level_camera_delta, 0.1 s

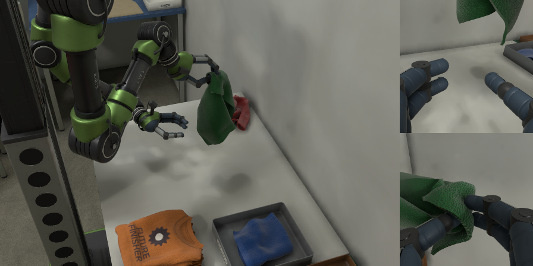R 45 741 1146, 87 41 27, 35 -90 25, 0, tips 0 -7 141, 12 6 143, -12 10 145. L -61 997 1182, 97 16 -19, -19 0 -98, 40, tips 0 29 145, 12 -28 147, -12 -28 147. Base. Camera 1152, 0 65 76, 100 0 0

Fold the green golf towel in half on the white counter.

R500500500t500521487i500484492m500479490 L515492473500509500500t500500500i500500500m500500500 B500500500
